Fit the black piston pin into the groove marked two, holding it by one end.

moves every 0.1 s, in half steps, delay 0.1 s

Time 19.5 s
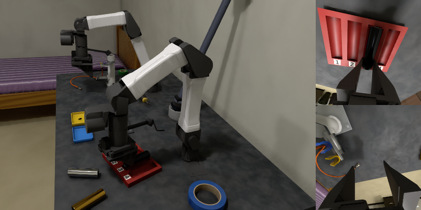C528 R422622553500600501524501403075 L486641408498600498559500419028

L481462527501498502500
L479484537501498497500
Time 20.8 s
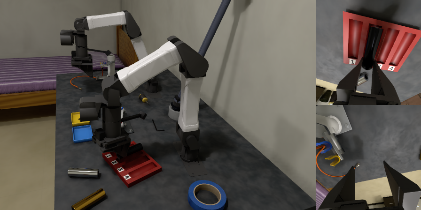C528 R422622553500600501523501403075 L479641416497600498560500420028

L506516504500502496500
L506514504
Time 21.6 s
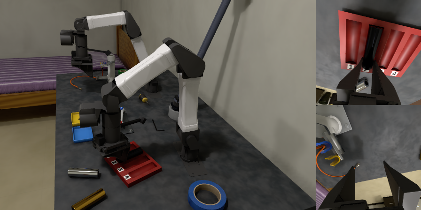C528 R422622553500600501523501403075 L479646416498600498560500420028

L503500501499500498511
L500488500498500501520
L498464501497500508500
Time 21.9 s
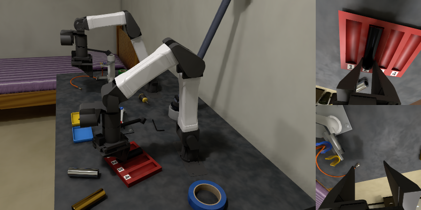C528 R422622553500600501524501403075 L479646416498600498560499420034

L496436500495502519509
L496416500494502533500
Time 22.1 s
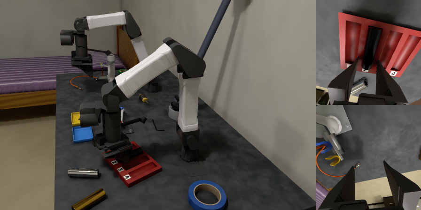C528 R422622553500600501524501403075 L480644416498600498560499420048

L500412500494502537509
L504416505494502537500
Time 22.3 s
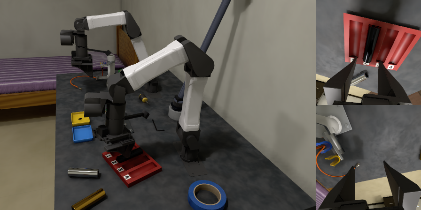C528 R422622553500600501524501403075 L480637416488599496559504420057

L508424503492502534505
L507434501493502531500
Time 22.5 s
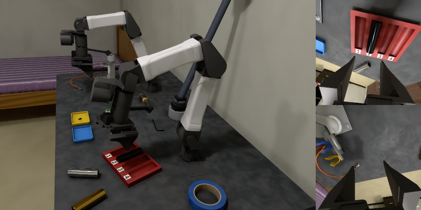C528 R422622553500600501523501403075 L479628416474596493558510419066

L504446500495502524500
L503466503
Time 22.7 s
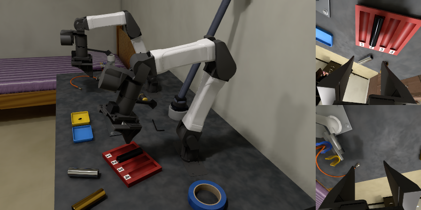C528 R422622553500600501523501403075 L479621416463592490556514419071

L503482501500502506500
hold
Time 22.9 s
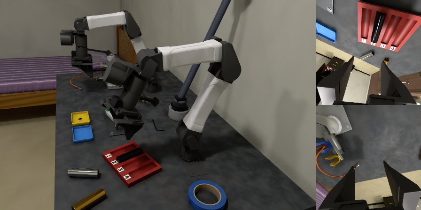C528 R422622553500600501521501402075 L479618416459591489556515418071

hold
hold
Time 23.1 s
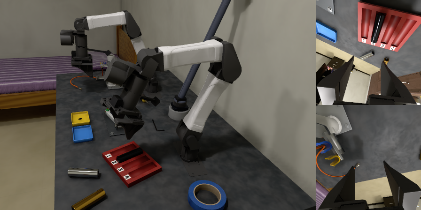C528 R422622553500600501523501403075 L479618416458590489555516418071

hold
hold
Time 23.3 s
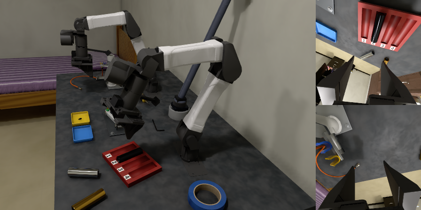C528 R422622553500600501523501403075 L479618416458590489555516418071

hold
hold
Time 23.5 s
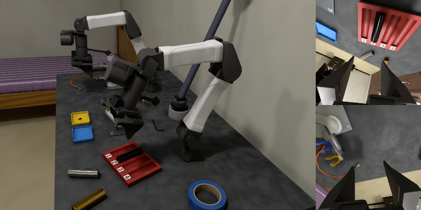C528 R422622553500600501523501403075 L479618416458590489555516418071

hold
hold
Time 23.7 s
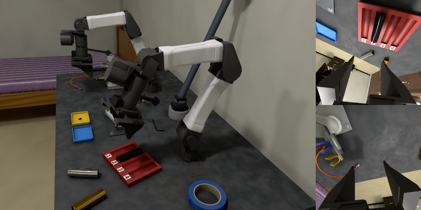C528 R422622553500600501523501403075 L479618416458590489555516418071

hold
hold
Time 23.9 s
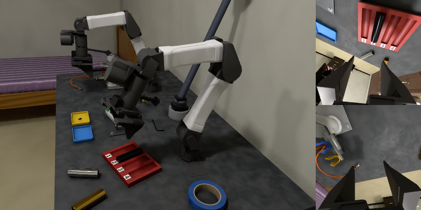C528 R422622553500600501523501403075 L479618416458590489555516418071

done
